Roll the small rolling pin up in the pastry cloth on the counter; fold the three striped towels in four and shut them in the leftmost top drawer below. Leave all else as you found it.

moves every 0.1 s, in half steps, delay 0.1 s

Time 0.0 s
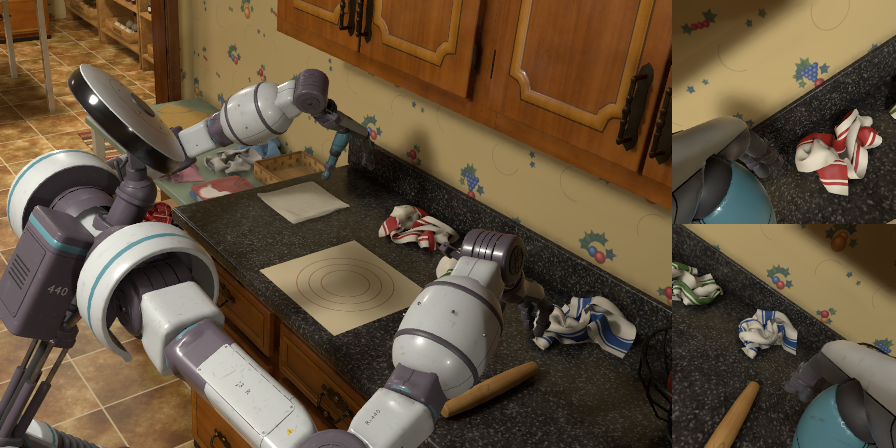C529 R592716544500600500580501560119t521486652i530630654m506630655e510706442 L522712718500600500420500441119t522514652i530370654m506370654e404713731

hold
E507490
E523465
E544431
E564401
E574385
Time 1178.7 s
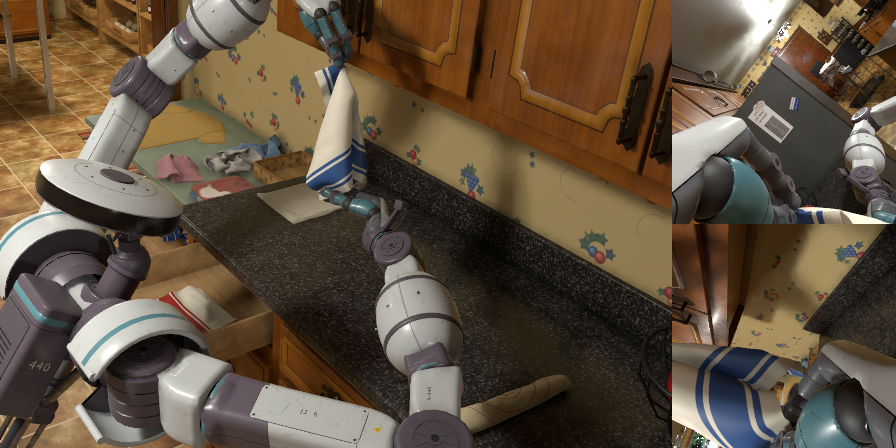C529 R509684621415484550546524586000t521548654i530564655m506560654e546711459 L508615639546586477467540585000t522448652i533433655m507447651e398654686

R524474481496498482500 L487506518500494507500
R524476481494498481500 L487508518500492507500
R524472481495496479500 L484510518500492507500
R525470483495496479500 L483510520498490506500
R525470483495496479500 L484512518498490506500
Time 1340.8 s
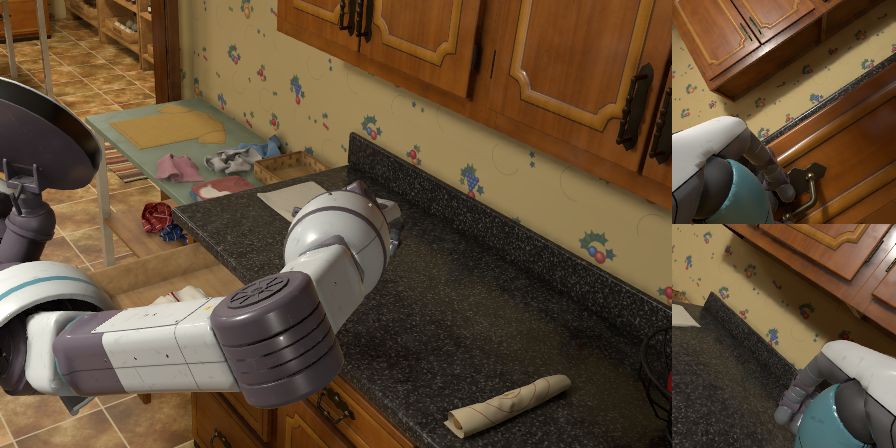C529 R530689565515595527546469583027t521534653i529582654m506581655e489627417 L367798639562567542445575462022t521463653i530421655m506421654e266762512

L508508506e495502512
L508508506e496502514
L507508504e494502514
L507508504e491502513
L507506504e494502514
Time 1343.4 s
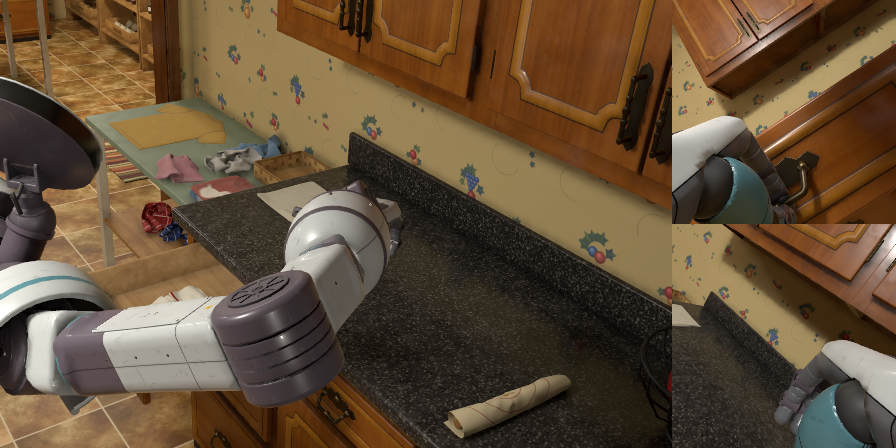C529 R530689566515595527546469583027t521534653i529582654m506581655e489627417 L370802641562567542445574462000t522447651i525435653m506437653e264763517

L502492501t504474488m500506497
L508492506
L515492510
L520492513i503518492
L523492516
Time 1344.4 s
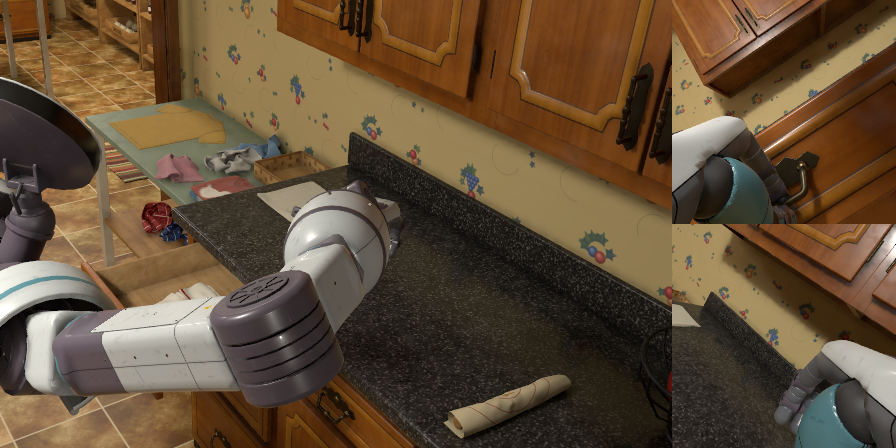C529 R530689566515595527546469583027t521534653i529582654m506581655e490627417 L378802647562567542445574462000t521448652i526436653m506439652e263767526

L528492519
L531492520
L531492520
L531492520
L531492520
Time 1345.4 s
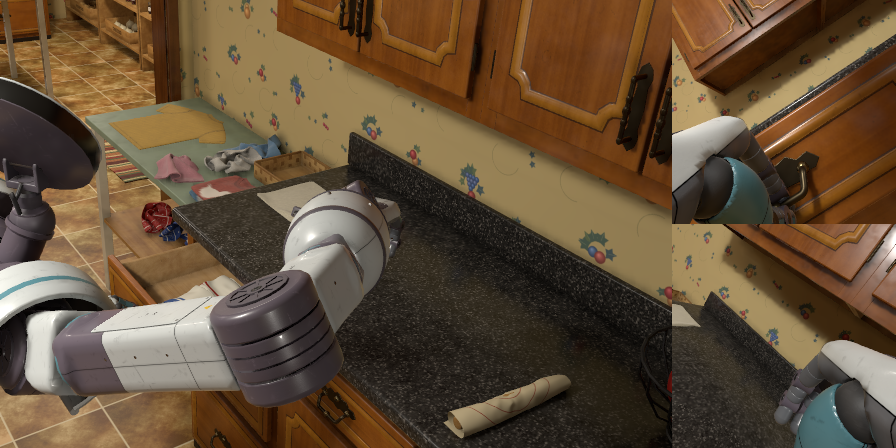C529 R530689566515595527546469583027t521534653i529582654m506581655e489627417 L393802657562567542445574462000t521448652i526436653m506439652e258770552

L533492521
L536492523
L536492523
L536492523
L535492521
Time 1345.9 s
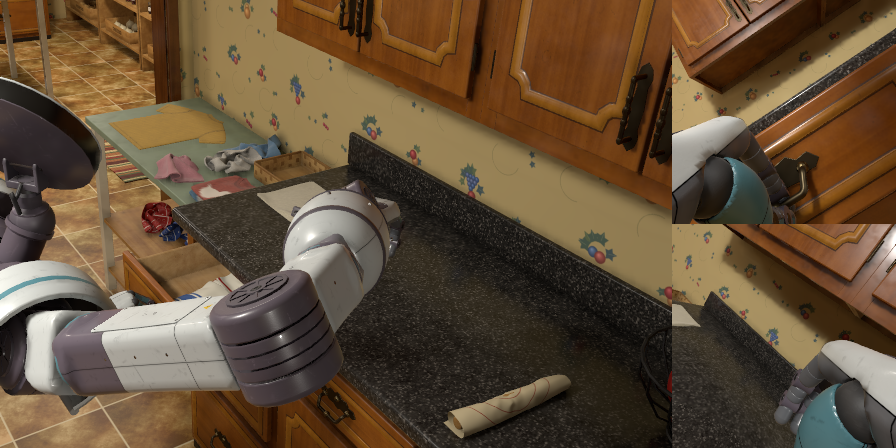C529 R530689566515595527546469583027t521534653i529582654m506581655e489627417 L401802663562567541445574462000t521448652i526436653m506439652e255767574

L536492523
L536492523
L536492523
L533492521
L533492521
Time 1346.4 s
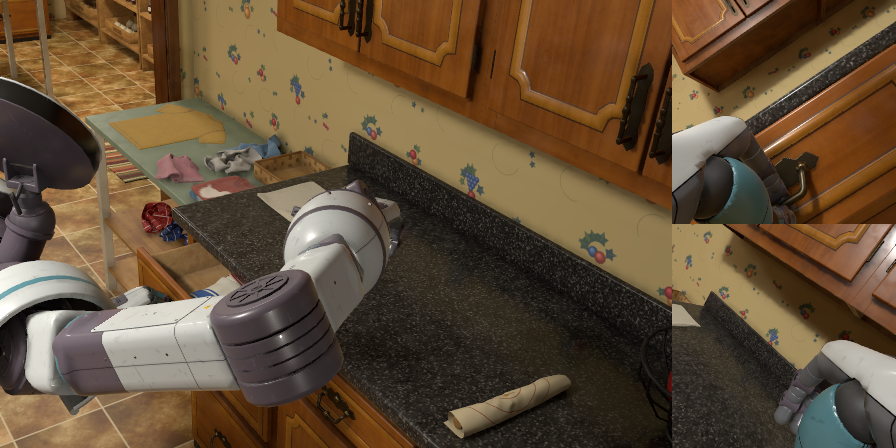C529 R530689566515595527546469583027t521534653i529582654m506581655e489627417 L409802669562567541445574462000t521448652i526436653m506439652e257765593

L533492521
L533492521
L533492520
L533492520
L530492518
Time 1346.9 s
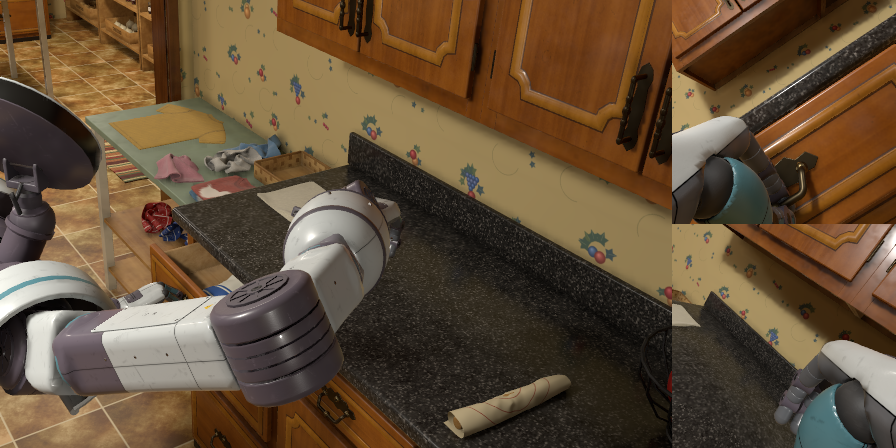C529 R530689566515595527546469583027t521534653i529582654m506581655e489627417 L418802674562567541445574462000t520448652i526436653m506439652e262764605

L530492518i503519492
L528492517
L528492517t505472488
L528490517502500499500m501504498
L525490515t504472487
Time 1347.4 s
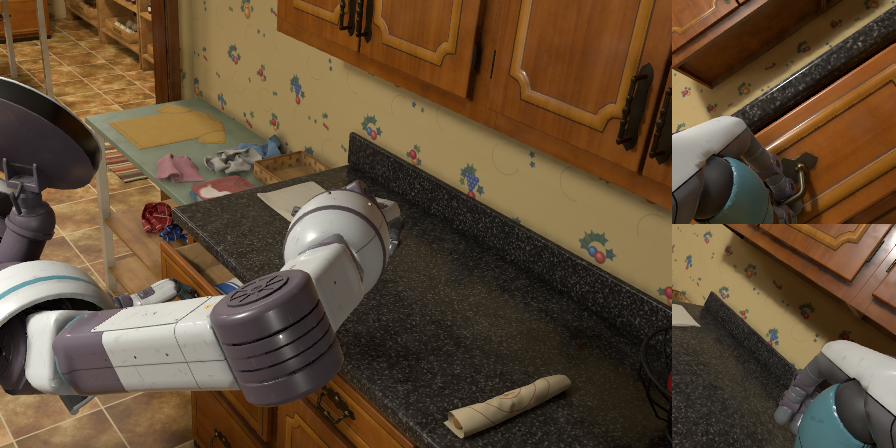C529 R530689566515595527546469583027t521534653i529582654m506581655e490627417 L424802679562567542445574462000t521448652i533438653m506440651e268764614

L525490514
L525492514t504471487
L524492512
L522490510
L517490508
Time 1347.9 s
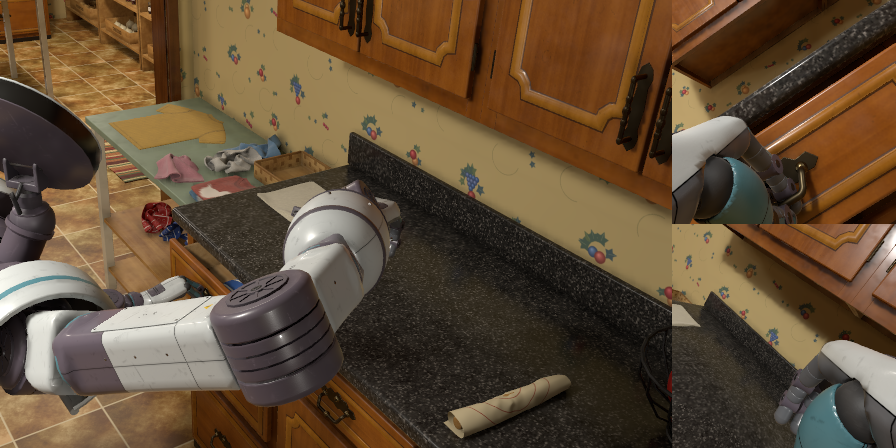C529 R530689566515595527546469583027t521534653i529582654m506581655e489627417 L430802683562566542445575462000t522448652i533438654m507440651e273766619

Lm500504498
hold
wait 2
L504492499
L506492500
L507490502
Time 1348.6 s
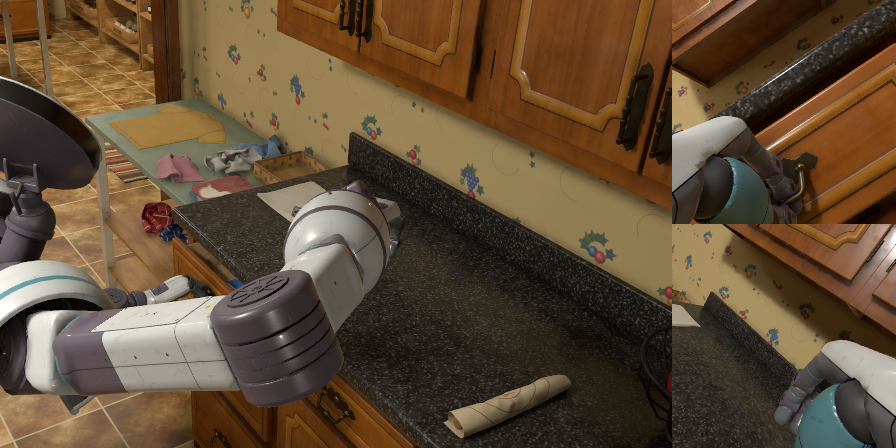C529 R530689566515595527546469583027t521534653i529582654m506581655e489627417 L431802684562567542445575462000t522448652i533438654m506441652e274766621

L507490504
L509492504
L509492504
L509490502
L509490502
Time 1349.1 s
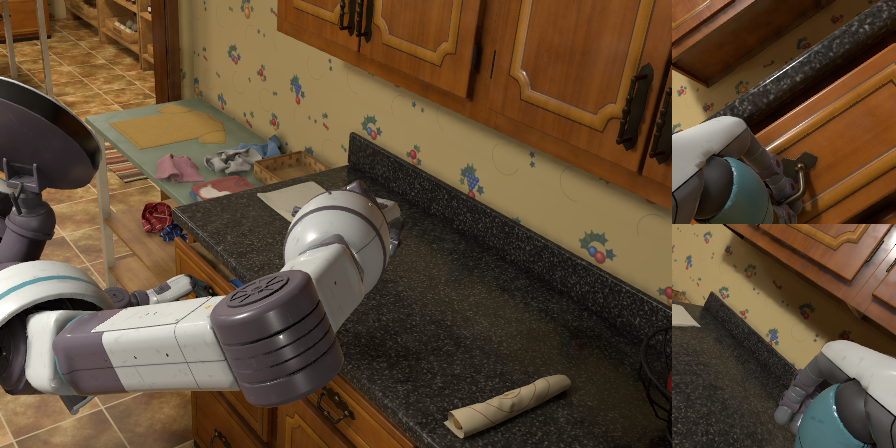C529 R530689566515595527546469583027t521534653i529582654m506581655e489627417 L433802685562567542445575462000t522448652i533438654m506441652e276766622

L509490504
L509490504
L509492504
L507492502
L507492502
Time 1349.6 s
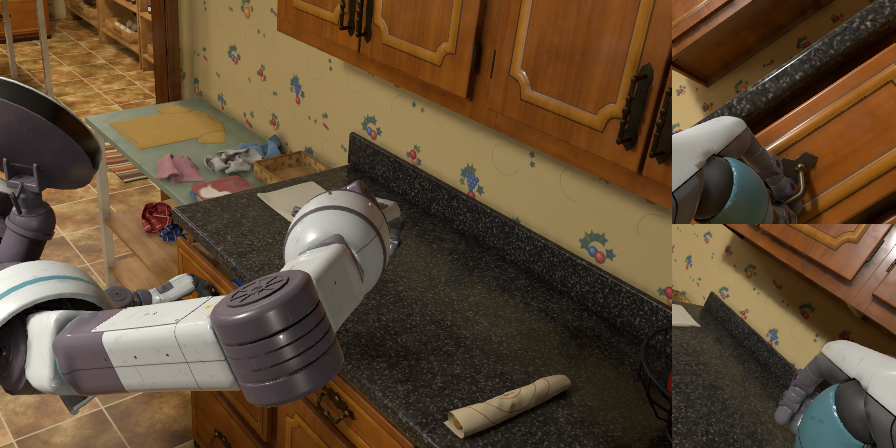C529 R530689566515595527546469583027t521534653i529582654m506581655e490627417 L434802686562567542445575462000t522448652i533438653m506441652e277766623

L507490502
L509490504
L509492504
L509492504
L509490504
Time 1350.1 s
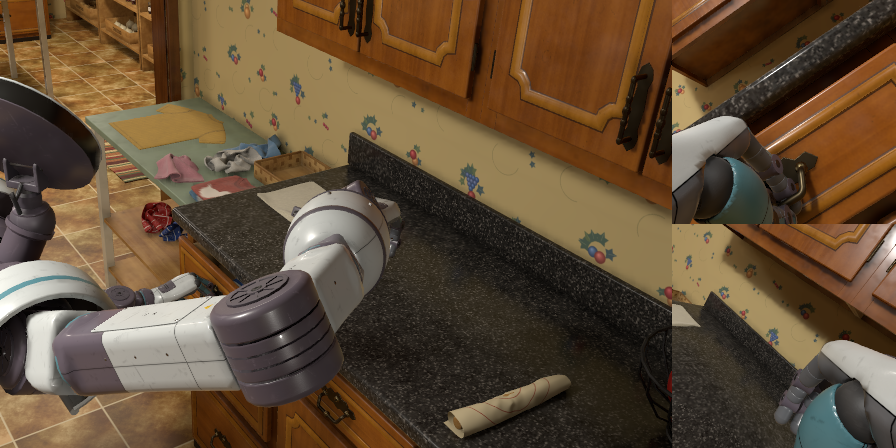C529 R530689566515595527546469583027t521534653i529582654m506581655e489627417 L435802687562567542445575462000t522448652i533438654m506441652e278766624

L509490504
L509492504
L507492502
L507490502
L509490504
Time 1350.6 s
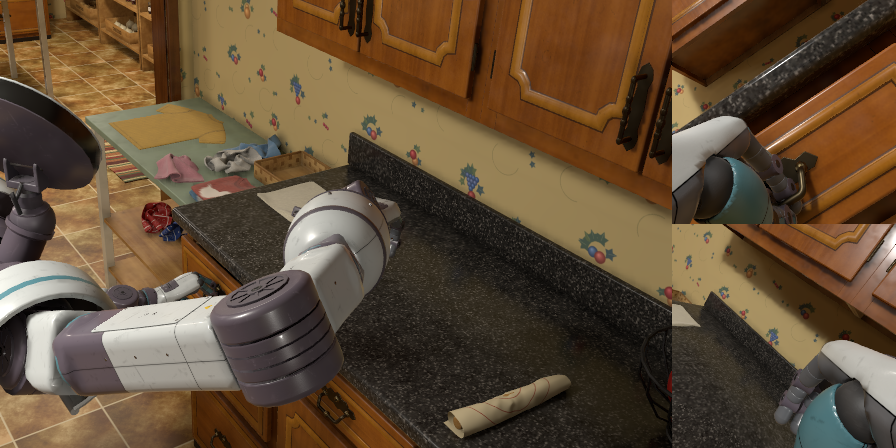C529 R530689566515595527546469583027t521534653i529582654m506581655e489627417 L437802688562567542445575462000t522448652i533438654m506441652e280766626

L509492504
L509492504
L507490504
L507490504
L509492504
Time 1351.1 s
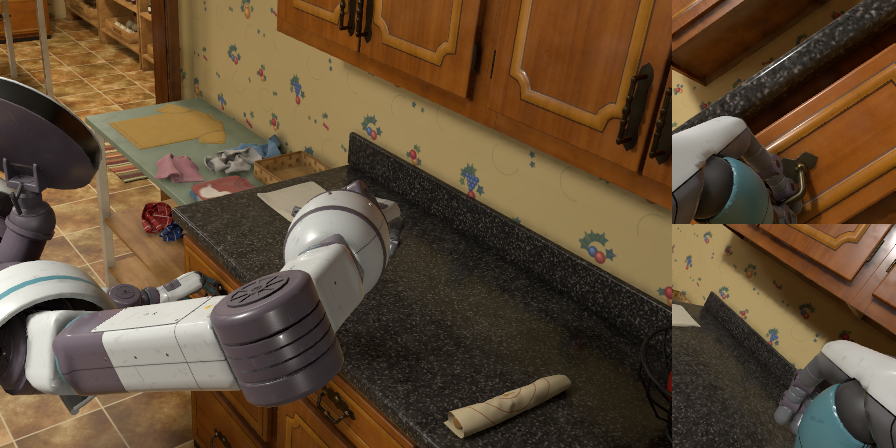C529 R530689566515595527546469583027t521534653i529582654m506581655e490627417 L438802689562567542445575462000t522448652i533438653m506441652e281766627

L509492504
L509490504
L507490504e505498509
L509492504e507500508
L510492505e507498510
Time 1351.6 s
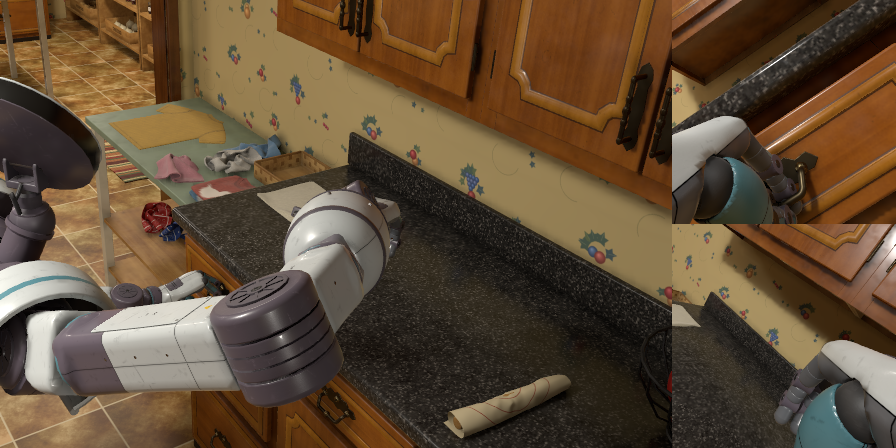C529 R530689566515595527546469583027t521534653i529582654m506581655e490627417 L440802690562567542445575462000t522448652i533438653m506441651e282767627

L500500500
R502502499
L502498499
hold
hold
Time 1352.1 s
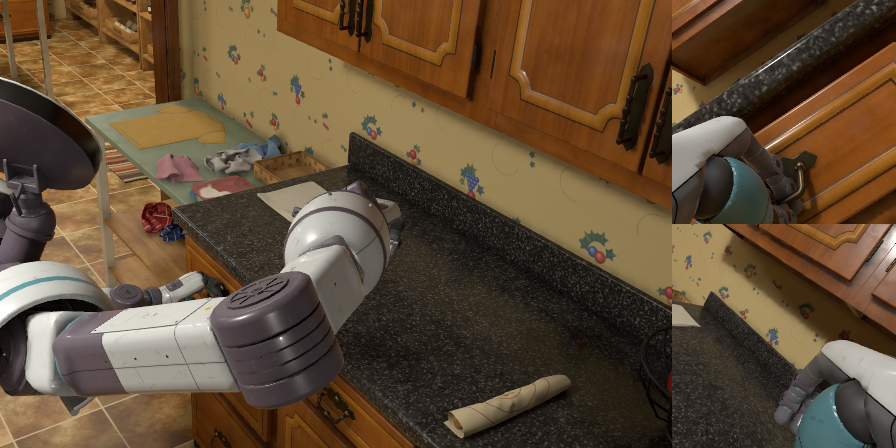C529 R530689565515595527546469583027t521534653i529582654m506581655e490627417 L440803690562566542445575462000t521447652i533438654m506441652e282768626

hold
Lt504473488
L502496499t502487495i497508497m500502499
L499494498t500501500i500500501m500499500
Li501500500
L497494497t500499500i500501499m501500500
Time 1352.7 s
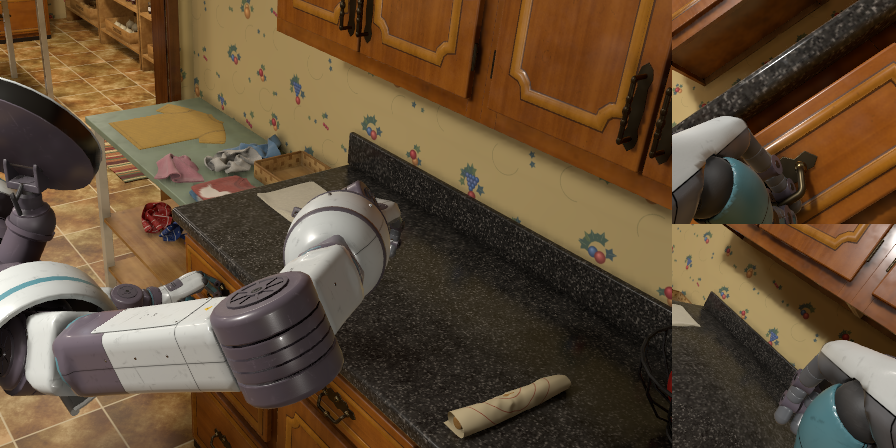C529 R530689566515595527546469583027t521534653i529582654m506581655e490627417 L439802690562566542445575462000t521449652i533436655m506440652e282767627

L497494497m500499500
L497494497t500498499i500501499
L497492497t500501499i501498499m499496500
L494490495t500499498i500499499m500497500
L492490494t500502499i500496500m500494500
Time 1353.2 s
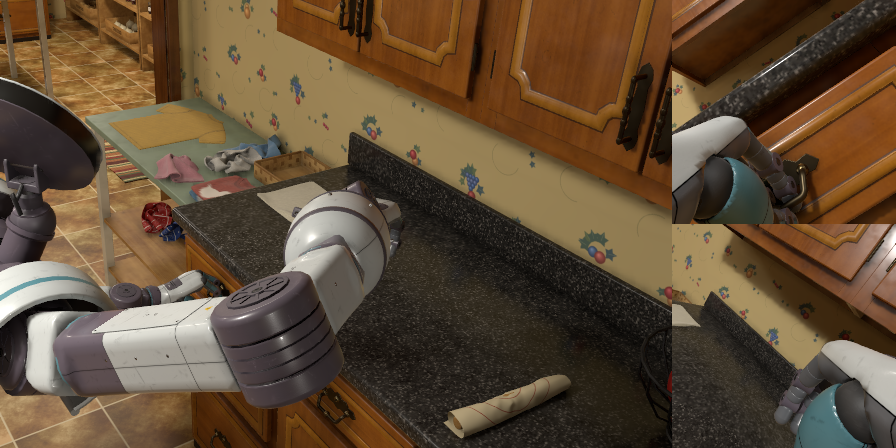C529 R530689566515595527546469583027t521534653i529582654m506581655e490627417 L439801689562566542445575462000t522451653i534436654m506439652e281766627

L494492493t500506500i499491501m500487501
Lt500512500i497486500m500485500
Lt500513500i498488500m500483501
Lt500507500i497495500m500485502
Lt500500501i498500501m500486503
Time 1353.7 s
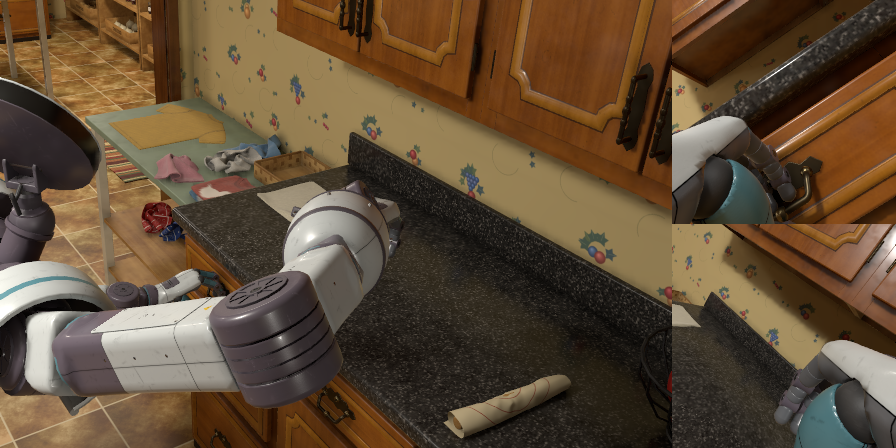C529 R530689566515595527546469583027t521534653i529582654m506581655e490627417 L437800689562566542445575462022t521465652i532420654m506424651e280765628

L502498499
L501494498m501488504
L499492496
L497492497m501490504
L497492497m500492504
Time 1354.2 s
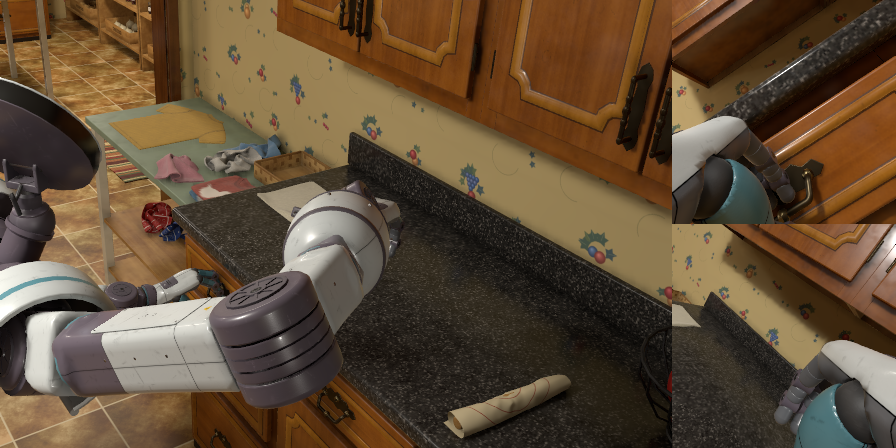C529 R530689566515595527546469583027t521534653i529582654m506581655e489627417 L437799688562566542446575462023t521463653i530421655m506418654e279765627

L496492495m500495503
L496492493m500497502
L494492493m500500501
L494492493i500499500m500501500
L492494494m500503499
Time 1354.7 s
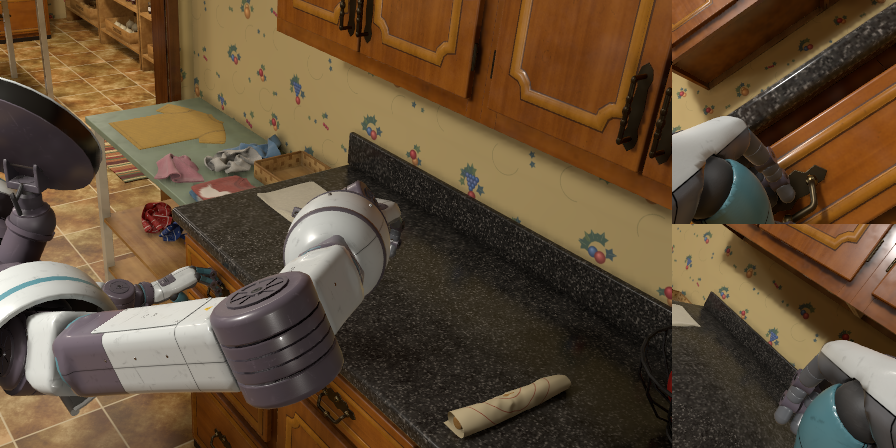C529 R530689565515595527546469583027t521534653i529582654m506581655e490627417 L435797687562566542445575462025t521463653i530421655m506414657e277762629

L492494494m500506498
L492492494m500506498
L493492496
L493494496
hold
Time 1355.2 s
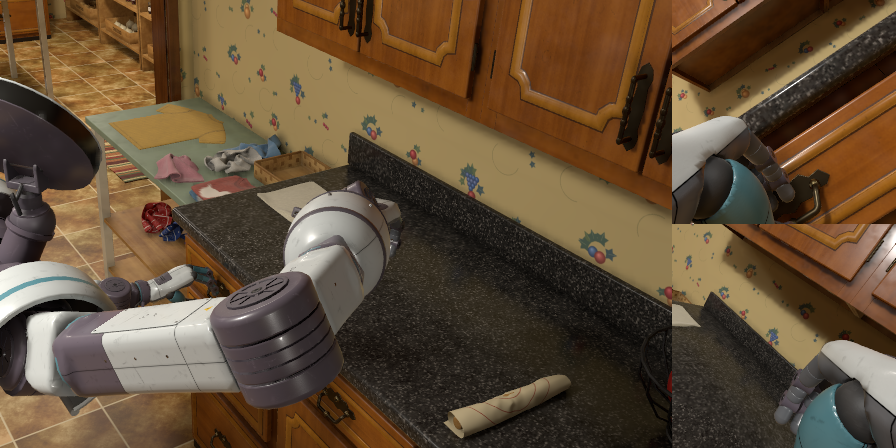C529 R530689565515595527546469583027t521534653i529582654m506581655e490627417 L433795685562567542445575462022t521463653i530421655m506420655e274759629

hold
hold
Rt500498500i500502500m500502500 L495494497t500502500i500499500m500499500
Rm500503500 L490490493499502502500
Rt500496500i500504500m500504500 L485486490497502503500t500503500i500497500m500497500e482470516
Rt500498500i500502500m500502500 L485486490497502505500t500501500i500499500m500499500e482468516
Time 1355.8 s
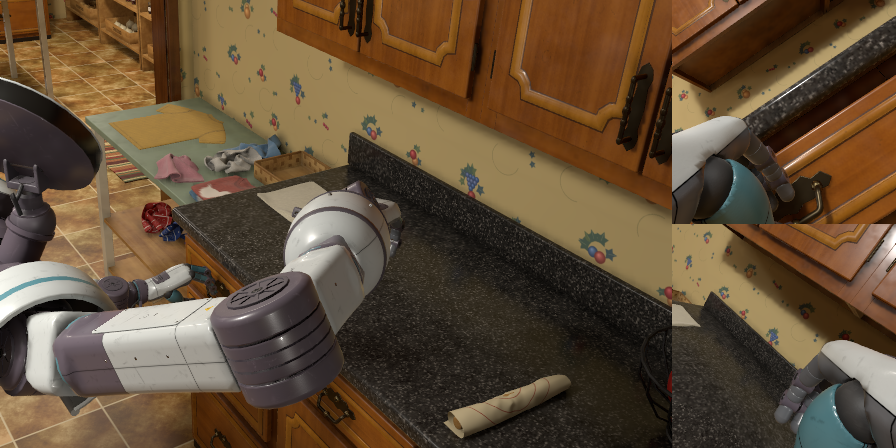C529 R530689566515595527546469583030t521533653i529583654m506583654e490627417 L432794685562567541444574462024t521464653i530420655m506420655e273757630

Rt500495500i500504500m500504500 L482486489497502505500t500504500i500496500m500496500e480464516
Rt500498500i500502500m500502500 L482482489t500501500i500499500m500499500e481458520
Rt500495500i500505500m500505500 L480484487497502505500t500504500i500496500m500496500e479454521
Rt500498501i500502501m500502500 L480482487497504505500t500501500i500499500m500499500e479452521
Rt500495501i500504501m500505500 L478482488497504505500t500504500i500496500m500496500e479448521
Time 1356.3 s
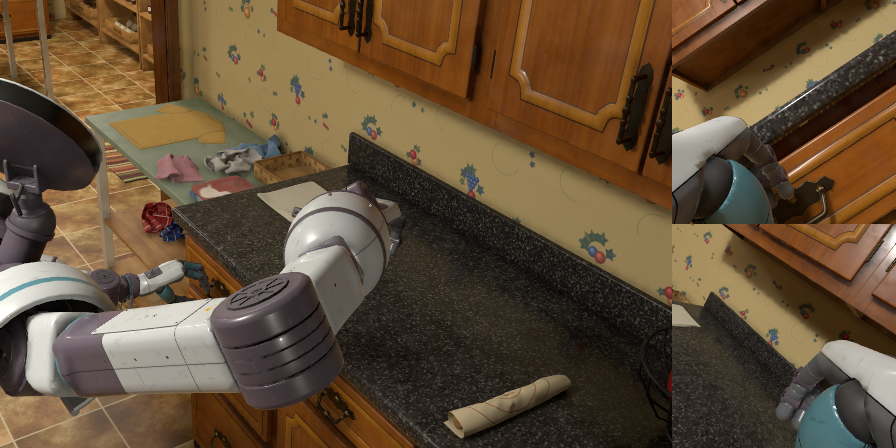C529 R530689566515595527546469583039t521529653i530588654m506588655e489627417 L427790681560570539441571462031t521467653i530416655m506416655e267747635

Rt501498500i500501500m500501500 L478482488497504505500t500501500i500499500m500499500e479446521
Rt501496500i500504500m500504500 L476480488497504505500t500504500i500496500m500496500e479442521
Rt501500500i500500499m500499500 L473482487496504507500t500501500i500499500m500499500e479438521
Rt500497500i500503500m500503500 L474480489496506507500t500504500i500496500m500496500e480438518
Rt500499500i500501500m500501500 L473480487497506505500t500501500i500499500m500499500e480436516
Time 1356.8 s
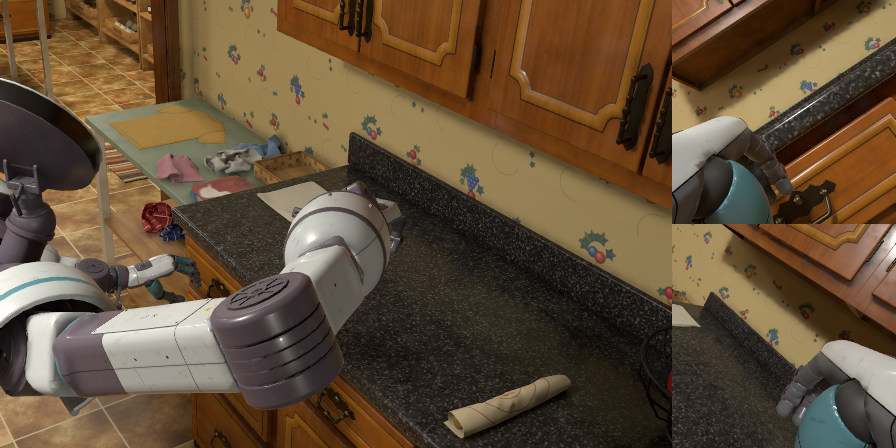C529 R530689566515595527546469583048t522524653i530592655m506592655e490627417 L421785678558574535436567462039t521471653i530412655m506412655e262733639

Rt500496500i500505500m500505500 L474482489497506505500t500505500i500496500m500496500e481438514
Rt500499500i500501500m500501500 L474482489498504507500t501501500i500499500m500499500e482444509
Rt500496500i500504500m500503500 L474482491496504507500t501504500i500497500m500496500
Rt500499500i500501500m500501500 L474482489495506506500t500501500i500499500m500499500
Rt500495500i500504500m500504500 L476480490497506505500t500505500i500496500m500496500
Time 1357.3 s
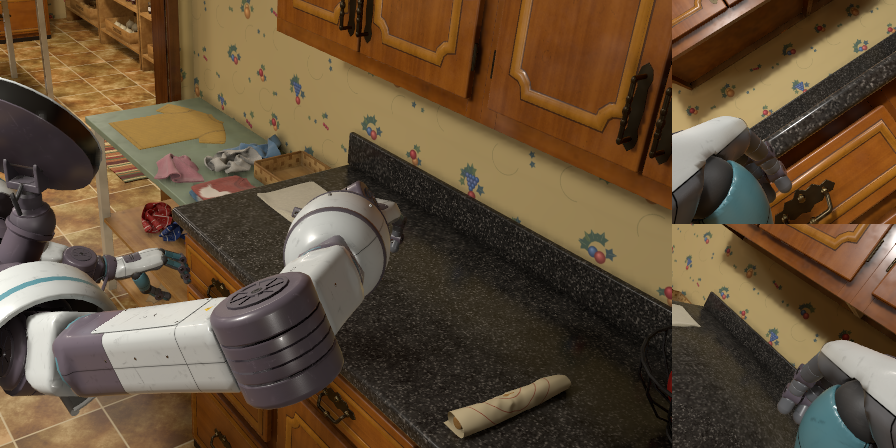C529 R530689566515595527546469583054t521521653i530595655m506595655e490627417 L413781675555578530431563463046t521475653i530409655m506409655e257718642

Rt500499500i500501500m500501500 L475484493498504507500t500501500i500499500m500500499
Rt500496500i500504500m500504500 L477484492497504505500t500504500i500496500m500497500
Rt500499500i500501500m500501500 L477486492497504505500t500501500i500499500m500499500
Rt500496500i500504500m500504500 L477488494497504505500t500505500i500496500m500496500
Rt500499500i500501500m500501500 L480486495499504504500t500501500i500499500m500499500e488466495
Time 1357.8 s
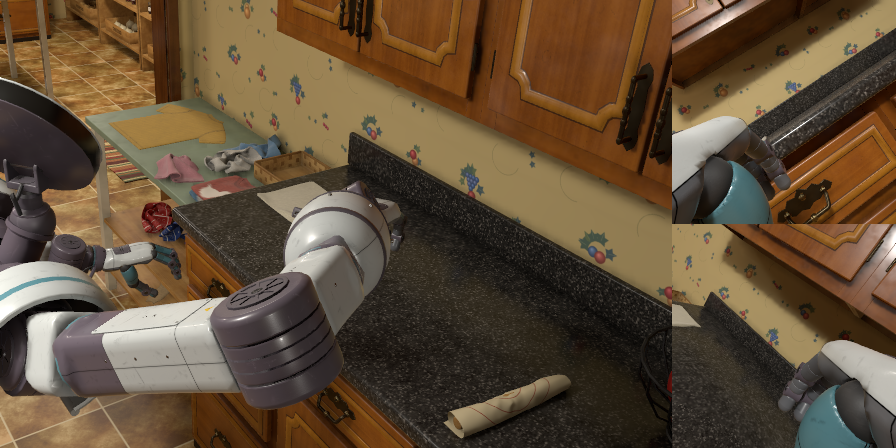C529 R530689566515595527546469583062t521517653i530600655m506600655e490627417 L407776672553581525427559465054t521479653i530405655m506405655e252709640

Rt500496500i500504500m500504500 L482488495499502504500t500504500i500496500m500496500e489466497
Rt500493500i500506500m500506500 L486490496499502502500t500506500i500494500m500494500e494470500
Rt500490500i500509500m500509500 L491496498499502502500t500510500i500491500m500490500e496480501
Rt500489500i500511500m500511500 Lt500511500i500490500m500489500e498492501
Rt500489500i500511500m500511500 L500500500t500512500i500489500m500489500
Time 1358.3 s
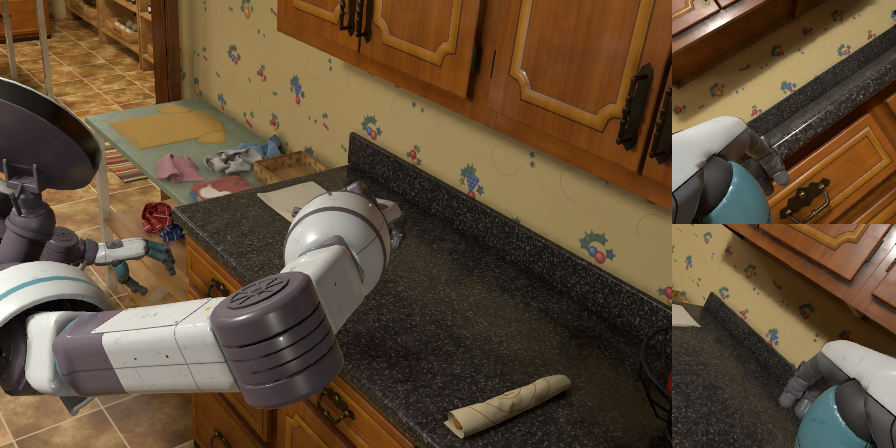C529 R530689565515595527546469583077t521509654i530607655m505607655e490627417 L403774671551583523424556466068t521486653i530398655m506398654e249701639

Rt500489500i500511500m500511500 Lt500511500i500489500m500489500
Rt500489500i500510500m500511500 Lt500511500i500489500m500489500
Rt501489499m500511500 Lt500511500i500489500m500489500
Rt501491498i500505500m500509500 Lt501511499i500490499m500489500 E497499
Ri500506499 Lt501510499m500490500 E480492
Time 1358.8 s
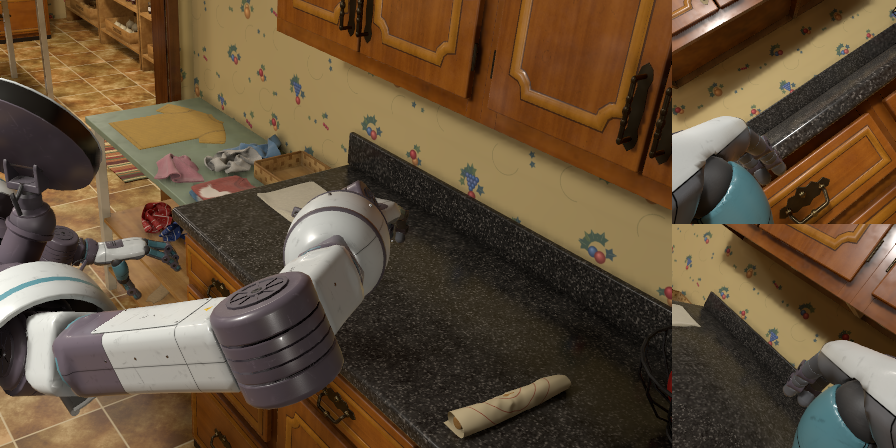C529 R530689565515595527546469583113t521491653i530624655m505625655e489627417 L403774671551583523424556466105t521504653i530379655m506380655e249701639

Li500494499 E449480
E414466
E387454
E375450
E382452
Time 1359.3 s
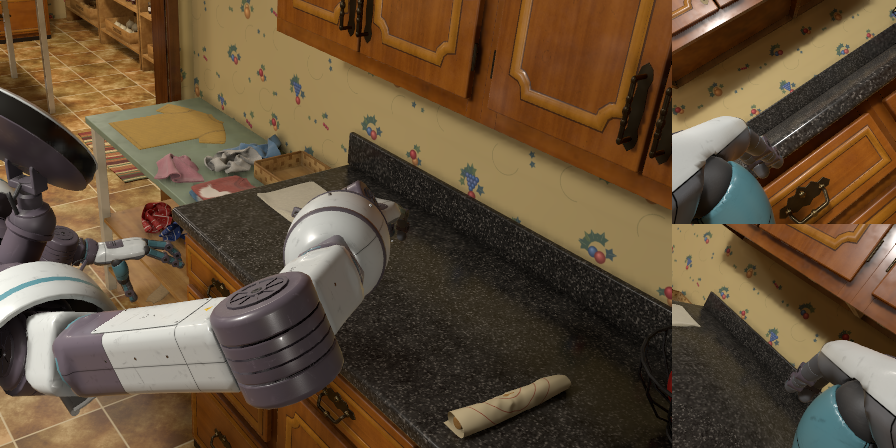C529 R530689566515595527546469583119t522486652i530630654m505630655e489627417 L403774671551583523424556466119t522514652i530370653m505370655e249701639

E406462
E442477
hold
hold
hold
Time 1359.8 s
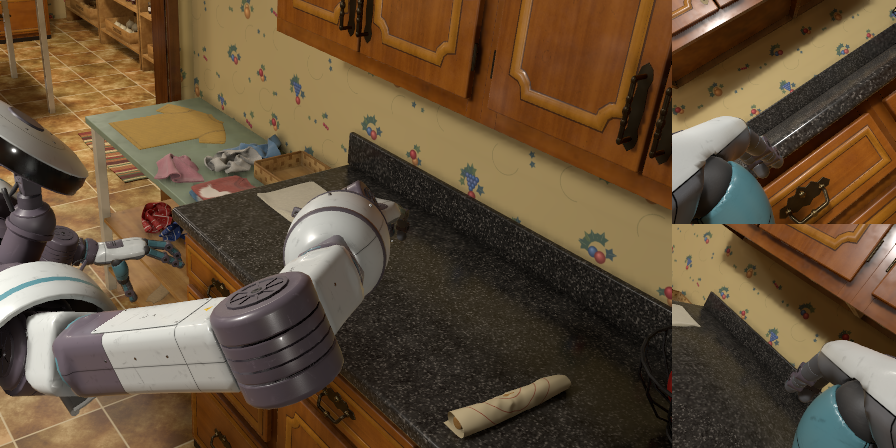C529 R530689566515595527546469583119t522486652i530630654m505630655e489627417 L403774671551583523424556466119t522514652i530370653m505370655e249701639

hold
hold
hold
hold
hold
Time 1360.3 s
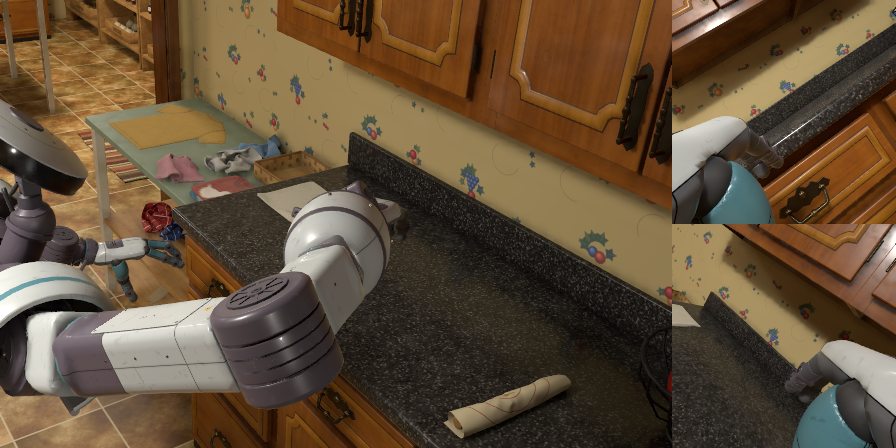C529 R530689565515595527546469583119t522486652i530630654m505630655e489627417 L403774671551583523424556466119t522514652i530370653m505370655e249701639

hold
hold
hold
hold
hold
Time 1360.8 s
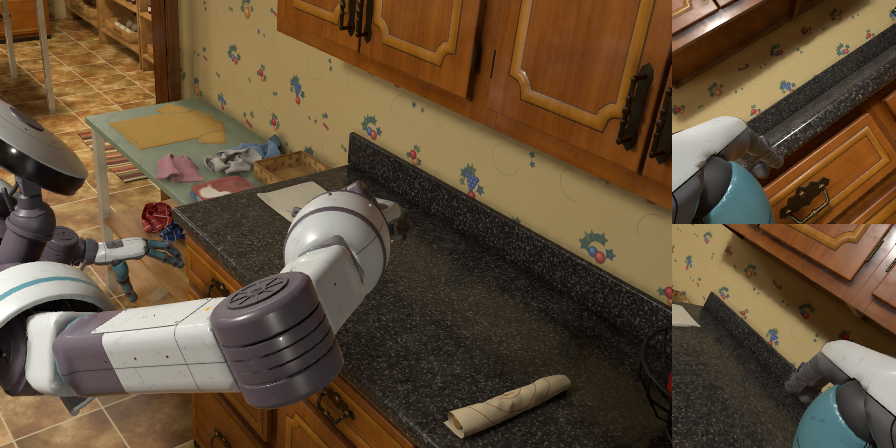C529 R530689565515595527546469583119t522486652i530630654m505630655e489627417 L403774671551583523424556466119t522514652i530370653m505370655e249701639

done
